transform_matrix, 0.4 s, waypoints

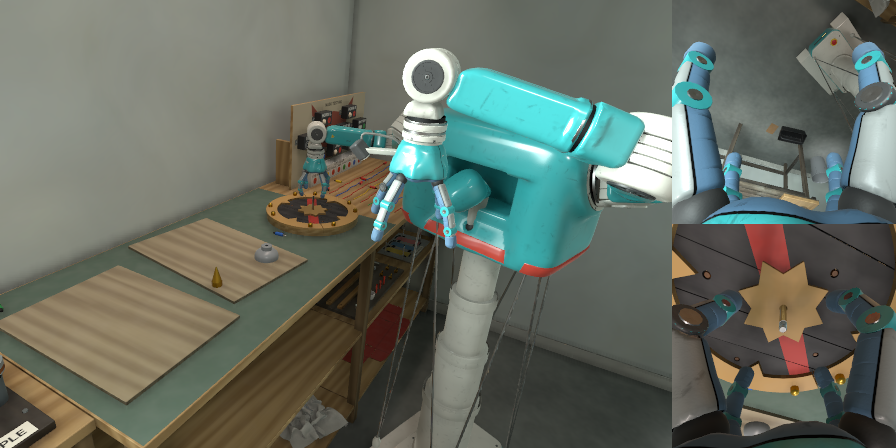R 19 -686 959, 0 -1 -100, 6 100 -1, 90, tips 0 -52 123, 52 0 124, 0 52 123, -52 0 123. L 484 124 1242, 0 0 -100, 0 -100 0, 126, tips 0 73 123, 73 0 123, 0 -73 123, -73 0 123. Base. Camera 986 507 1504, -62 -68 -40, -76 65 7
right matrix: -0.998 0.062 -0.005 0.019 0.062 0.998 -0.005 -0.686 0.004 -0.006 -1.000 0.959; gripper: 0.090; thumb: 0.000 -0.052 0.123; index: 0.052 0.000 0.124; middle: 0.000 0.052 0.123; ring: -0.052 0.000 0.123
left matrix: 1.000 0.000 0.000 0.484 0.000 -1.000 0.000 0.124 0.000 0.000 -1.000 1.242; gripper: 0.126; thumb: 0.000 0.073 0.123; index: 0.073 0.000 0.123; middle: 0.000 -0.073 0.123; ring: -0.073 0.000 0.123
base: 0.000 0.000 0.000

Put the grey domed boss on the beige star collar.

right matrix: -0.998 0.062 -0.005 0.048 0.062 0.998 -0.005 -0.668 0.005 -0.006 -1.000 0.958; gripper: 0.067; thumb: 0.000 -0.041 0.123; index: 0.041 0.000 0.124; middle: 0.000 0.039 0.123; ring: -0.039 0.000 0.123
